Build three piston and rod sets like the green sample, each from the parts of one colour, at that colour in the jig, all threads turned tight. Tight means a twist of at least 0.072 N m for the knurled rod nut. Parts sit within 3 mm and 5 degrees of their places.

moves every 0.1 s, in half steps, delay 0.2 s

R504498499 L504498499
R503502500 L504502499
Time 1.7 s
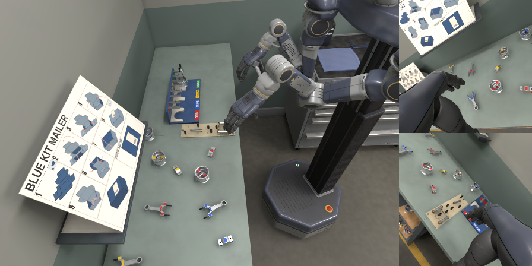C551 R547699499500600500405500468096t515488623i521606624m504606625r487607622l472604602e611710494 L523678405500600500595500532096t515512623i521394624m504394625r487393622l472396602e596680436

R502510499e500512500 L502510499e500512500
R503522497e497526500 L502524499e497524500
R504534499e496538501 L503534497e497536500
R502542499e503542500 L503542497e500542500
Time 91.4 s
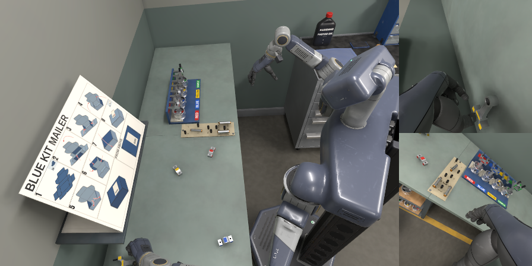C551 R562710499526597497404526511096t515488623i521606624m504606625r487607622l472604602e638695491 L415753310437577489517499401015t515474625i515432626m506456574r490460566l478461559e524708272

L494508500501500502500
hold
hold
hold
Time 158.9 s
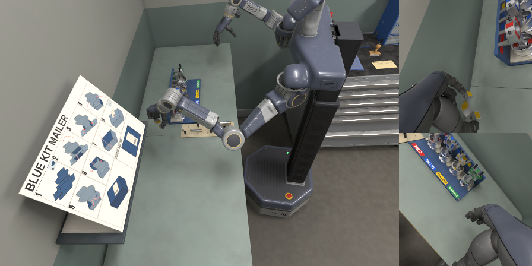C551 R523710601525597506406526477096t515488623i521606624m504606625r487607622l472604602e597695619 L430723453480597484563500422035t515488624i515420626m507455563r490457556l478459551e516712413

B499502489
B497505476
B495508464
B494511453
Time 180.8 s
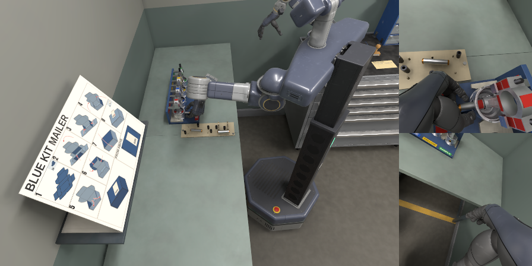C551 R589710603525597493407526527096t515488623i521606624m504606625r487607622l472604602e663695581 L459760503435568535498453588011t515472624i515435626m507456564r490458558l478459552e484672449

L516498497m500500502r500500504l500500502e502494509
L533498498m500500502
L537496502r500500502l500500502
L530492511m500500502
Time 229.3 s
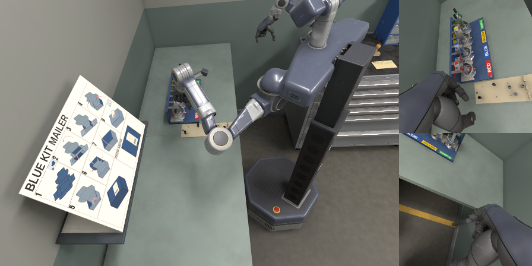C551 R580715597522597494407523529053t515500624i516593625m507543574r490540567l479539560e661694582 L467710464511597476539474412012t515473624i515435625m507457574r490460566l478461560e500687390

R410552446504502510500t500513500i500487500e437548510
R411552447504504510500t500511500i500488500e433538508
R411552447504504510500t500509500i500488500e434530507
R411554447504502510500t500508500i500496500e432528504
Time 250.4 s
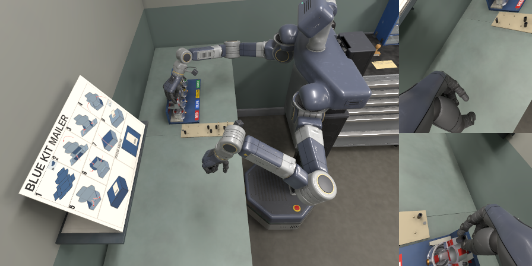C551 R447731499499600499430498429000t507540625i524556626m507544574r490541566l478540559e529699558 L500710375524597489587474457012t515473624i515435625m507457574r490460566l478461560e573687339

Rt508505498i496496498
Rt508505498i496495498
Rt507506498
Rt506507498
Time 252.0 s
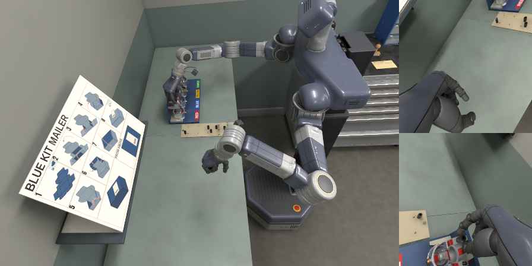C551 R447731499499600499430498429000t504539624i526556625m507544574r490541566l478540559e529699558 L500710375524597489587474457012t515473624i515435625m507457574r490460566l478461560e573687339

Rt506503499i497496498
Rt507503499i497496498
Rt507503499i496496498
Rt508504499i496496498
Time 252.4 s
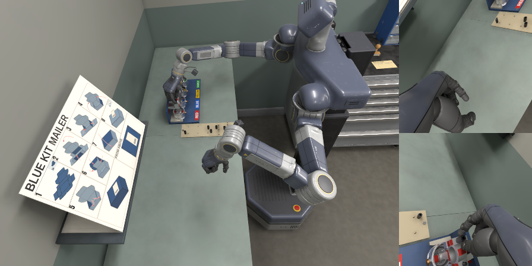C551 R447731499499600499430498429000t507540625i523556626m507544574r490541566l478540559e528699558 L500710375524597489587474457012t515473624i515435625m507457574r490460566l478461560e573687339

Rt508504498i496495498
Rt508505498i497494498
Rt507506498i498494498
Rt503499500i498501500
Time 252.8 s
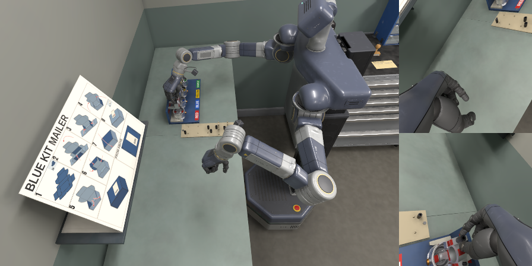C551 R447731499499600499430498429000t510537625i519558625m507544574r490541566l478540559e529699558 L500710375524597489587474457012t515473624i515435625m507457574r490460566l478461560e573687339

Rt503496500i499504500
Rt502495500i499505500
Rt499497500i502504500
Rt492499500i506501500
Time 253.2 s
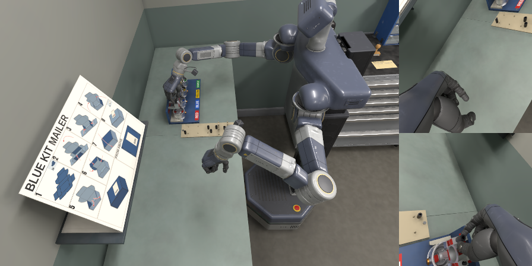C551 R447731499499600499430498429003t515534625i516560625m507544574r490541566l478540559e529699559 L500710375524597489587474457012t515473624i515435625m507457574r490460566l478461560e573687339

Rt488503500i510497500
Rt488506500i510494500
Rt495507500i506494500
Rt501508499i500493499
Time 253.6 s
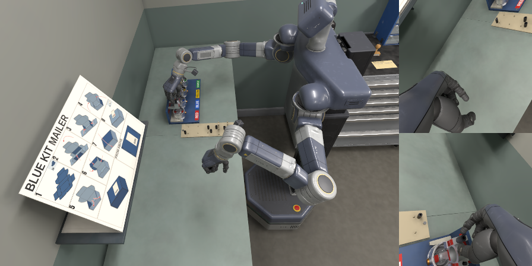C551 R447731499499600499430498429006t509532625i521563625m507544574r490541566l478540559e529699558 L500710375524597489587474457012t515473624i515435625m507457574r490460566l478461560e573687339

Rt506508499i496492498
Rt507507499i496493498
Rt506503500i497496499
Ri497496499
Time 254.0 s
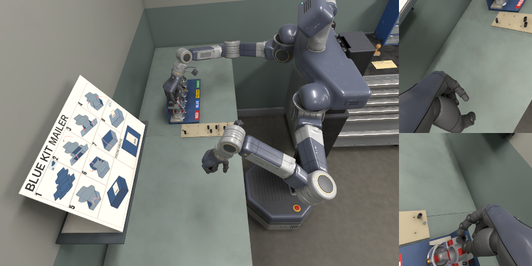C551 R447731499499600499430498429000t505540624i526555625m507544574r490541566l478540559e529699558 L500710375524597489587474457012t515473624i515435625m507457574r490460566l478461560e573687339

Rt506503499i496496498
Rt507503499i496496498
Rt508503499i496496498
Rt508504498i496495498
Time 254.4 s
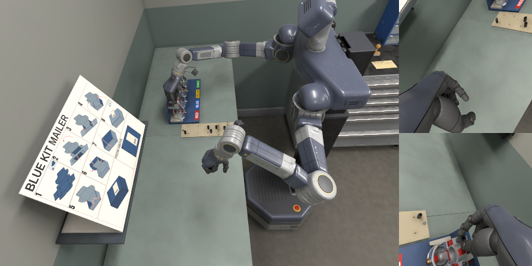C551 R447731499499600499430498429000t507539625i523557626m507544574r490541566l478540559e528699558 L500710375524597489587474457012t515473624i515435625m507457574r490460566l478461560e573687339

Rt508505498i496495498
Rt508506498
hold
Rt503498500i500503500
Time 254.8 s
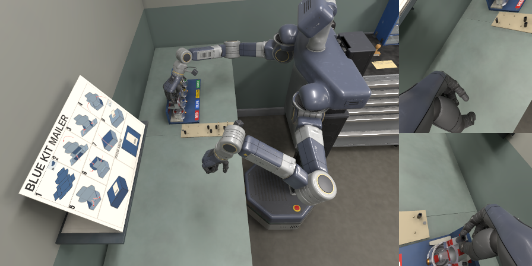C551 R447731499499600499430498429000t511536625i517558625m507544574r490541566l478540559e529699558 L500710375524597489587474457012t515473624i515435625m507457574r490460566l478461560e573687339

Rt502495500i499505500
Rt500495500i500505500
Rt495497500i504502500
Rt490502500i509499500
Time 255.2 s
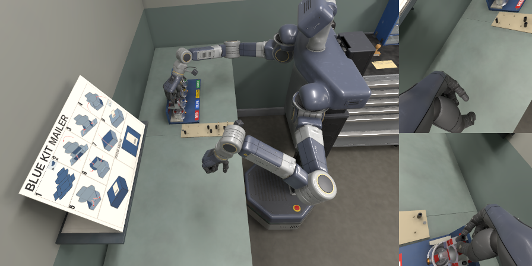C551 R447731499499600499430498429003t516534625i516561625m507544574r490541566l478540559e529699559 L500710375524597489587474457012t515473624i515435625m507457574r490460566l478461560e573687339

Rt488505500i511495500
Rt492507500i508494500
Rt498507499i502494499
Rt504508499i497493498
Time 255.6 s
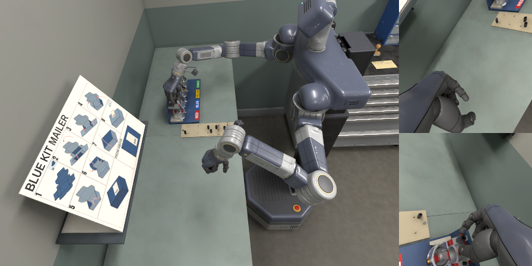C551 R447731499499600499430498429005t507533625i524562625m507544574r490541566l478540559e529699558 L500710375524597489587474457012t515473624i515435625m507457574r490460566l478461560e573687339

Rt507508499i496492498
Rt506504500i496495499
Rt506503500
hold
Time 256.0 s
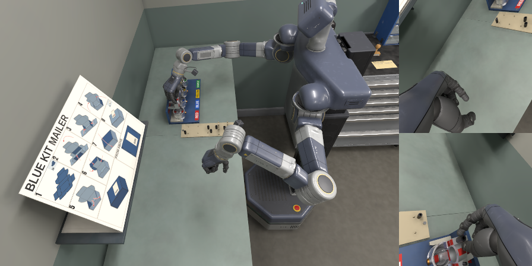C551 R447731499499600499430498429000t506540624i525555625m507544574r490541566l478540559e529699558 L500710375524597489587474457012t515473624i515435625m507457574r490460566l478461560e573687339

Rt507503499i497496498
Rt508503499i496496498
Rt508503498i495496498
Rt509504498i496495498
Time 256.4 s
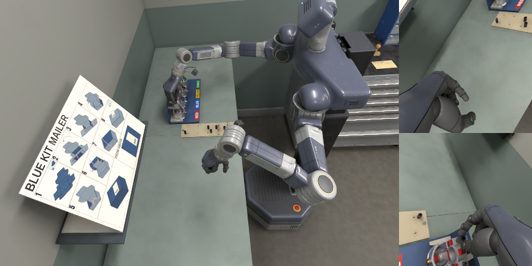C551 R447731499499600499430498429000t507540625i523556625m507544574r490541566l478540559e528699558 L500710375524597489587474457012t515473624i515435625m507457574r490460566l478461560e573687339

Ri497494498
Ri499494498
Rt503499500i499502500
Rt502496500i499505500
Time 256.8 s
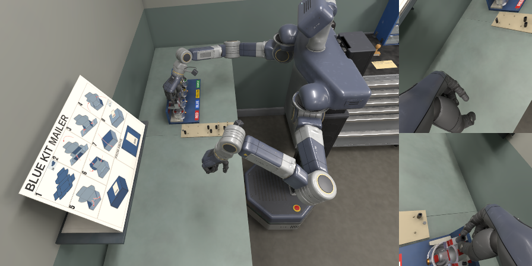C551 R447731499499600499430498429000t513536625i517558625m507544574r490541566l478540559e529699558 L500710375524597489587474457012t515473624i515435625m507457574r490460566l478461560e573687339

Rt501495500i499505500
Rt497497500i502503500
Rt492500500i508500500
Rt488504500i511496500
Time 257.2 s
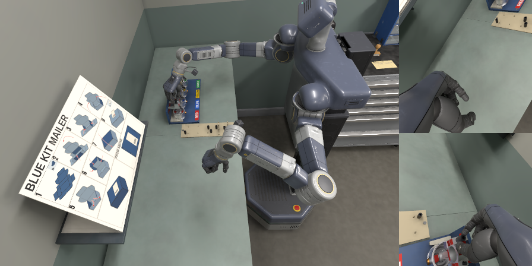C551 R447731499499600499430498429006t516532625i515562625m507544574r490541566l478540559e529699559 L500710375524597489587474457012t515473624i515435625m507457574r490460566l478461560e573687339

Rt490506500i510495500
Rt496507500i504494500
Rt502508499i498493499
Rt506508499i495492498
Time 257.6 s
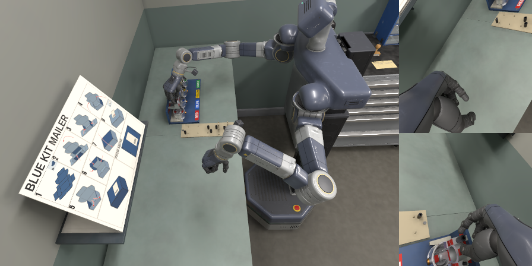C551 R447731499499600499430498429003t504534625i526560625m507544574r490541566l478540559e529699558 L500710375524597489587474457012t515473624i515435625m507457574r490460566l478461560e573687339

Rt507505500
Rt506503500i497496499
hold
Rt506503499i497496498
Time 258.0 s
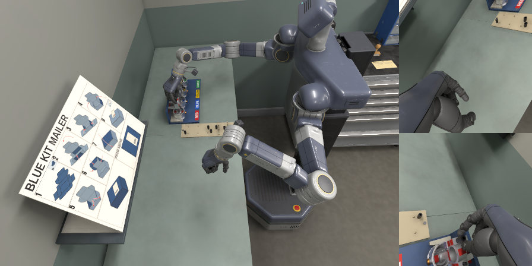C551 R447731499499600499430498429000t506540625i524556625m507544574r490541566l478540559e529699558 L500710375524597489587474457012t515473624i515435625m507457574r490460566l478461560e573687339

Rt507503499i496496498
Rt508503499i496496498
Rt508504498i496495498
Rt509505498i497495498
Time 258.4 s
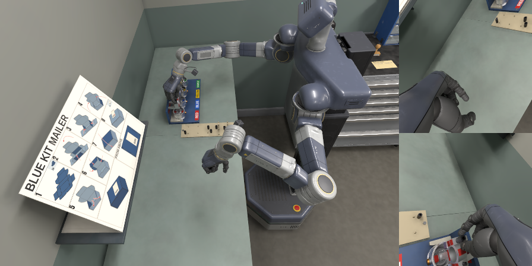C551 R447731499499600499430498429000t508539625i521557626m507544574r490541566l478540559e528699558 L500710375524597489587474457012t515473624i515435625m507457574r490460566l478461560e573687339

hold
Rt504499500i498501500
Rt502497500i499503500
Rt502495500i499505500
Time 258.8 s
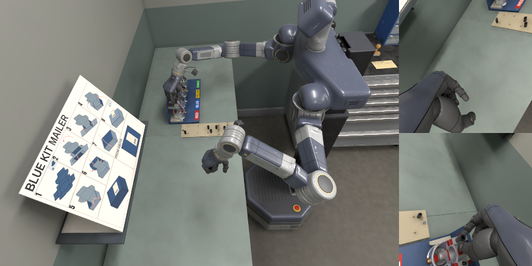C551 R447731499499600499430498429000t514536625i516559625m507544574r490541566l478540559e529699558 L500710375524597489587474457012t515473624i515435625m507457574r490460566l478461560e573687339

Rt499496500i501504500
Rt494499500i506502500
Rt489503500i510498500
Rt488506500i510495500
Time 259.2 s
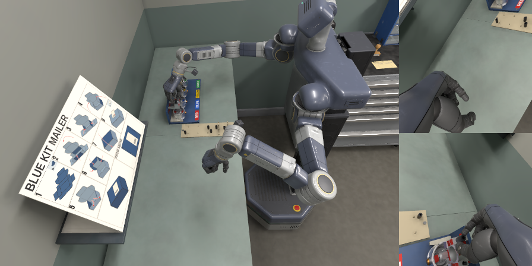C551 R447731499499600499430498429007t516531625i516563625m507544574r490541566l478540559e529699559 L500710375524597489587474457012t515473624i515435625m507457574r490460566l478461560e573687339

Rt493507500i506494500
Rt500507499i501493499
Rt506508499i497492498
Rt507507499i496492498
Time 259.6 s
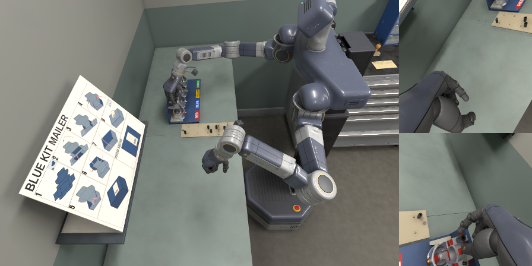C551 R447731499499600499430498429001t503536625i527559626m507544574r490541566l478540559e529699558 L500710375524597489587474457012t515473624i515435625m507457574r490460566l478461560e573687339

Rt506503500i497495499
Ri497496499
Rt506503499i496496498
Rt507503499i496496498
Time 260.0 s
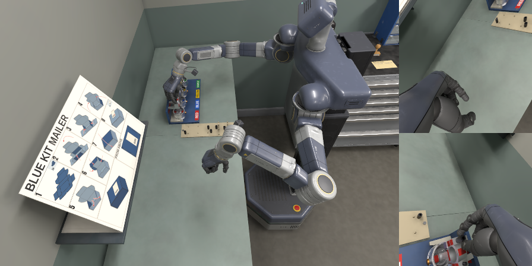C551 R447731499499600499430498429000t506540625i525555625m507544574r490541566l478540559e528699558 L500710375524597489587474457012t515473624i515435625m507457574r490460566l478461560e573687339

Rt508503499i496496498
Rt508504498i496496498
Rt508505498i496495498
Rt508506498
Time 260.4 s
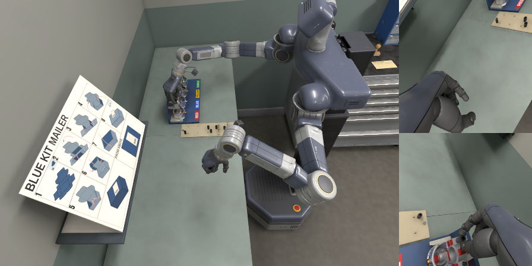C551 R447731499499600499430498429000t509538625i521558626m507544574r490541566l478540559e528699558 L500710375524597489587474457012t515473624i515435625m507457574r490460566l478461560e573687339

hold
Rt503498500i499502500
Rt502495500i499505500
Rt501495500
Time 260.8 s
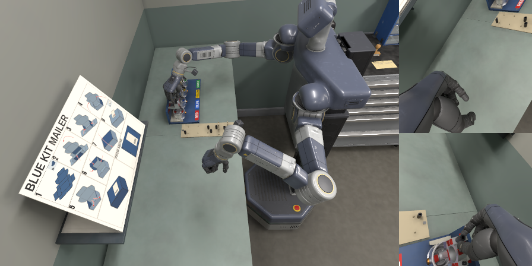C551 R447731499499600499430498429000t514536625i516559625m507544574r490541566l478540559e529699559 L500710375524597489587474457012t515473624i515435625m507457574r490460566l478461560e573687339

R503500500t496497500i503503500
Rt491501500i508499500
Rt488505500i511496500
Rt491507500i509494500
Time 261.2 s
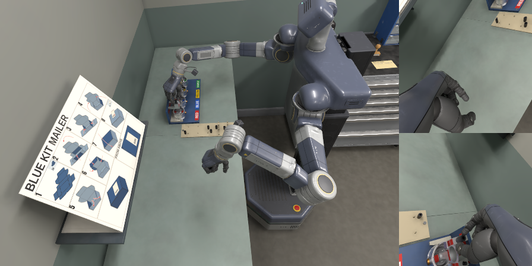C551 R447731499499600499430498429007t515531625i516563625m507544574r490541566l478540559e529699558 L500710375524597489587474457012t515473624i515435625m507457574r490460566l478461560e573687339

Rt497507499i503494499
Rt503508499i498493499
Rt506508499i495492498
Rt506504500i496495499
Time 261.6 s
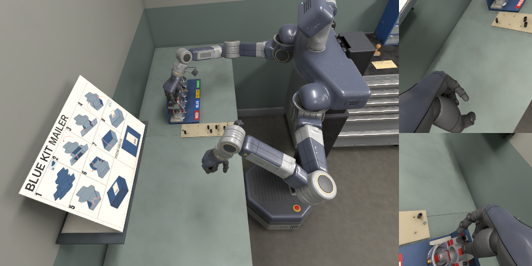C551 R447731499499600499430498429000t503537625i527558625m507544574r490541566l478540559e529699558 L500710375524597489587474457012t515473624i515435625m507457574r490460566l478461560e573687339

Rt506503500
hold
Rt507503499i497496498
Rt508503499i496496498
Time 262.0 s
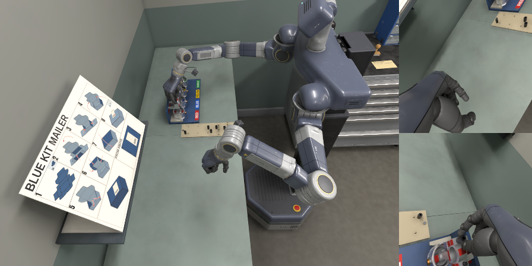C551 R447731499499600499430498429000t506540625i524556625m507544574r490541566l478540559e529699558 L500710375524597489587474457012t515473624i515435625m507457574r490460566l478461560e573687339

Ri495496498
Rt509504498i496495498
Ri497494498
Rt507506498
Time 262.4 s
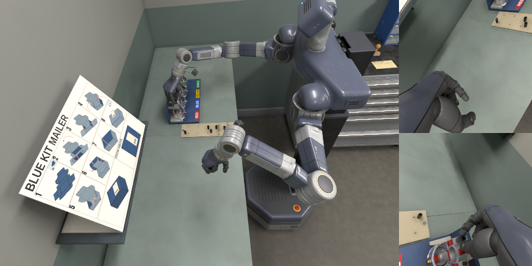C551 R447731499499600499430498429000t509538625i521558626m507544574r490541566l478540559e529699558 L500710375524597489587474457012t515473624i515435625m507457574r490460566l478461560e573687339

Rt504499500i499501500
Rt503496500i499504500
Rt502495500i499505500
Rt498497500i501504500
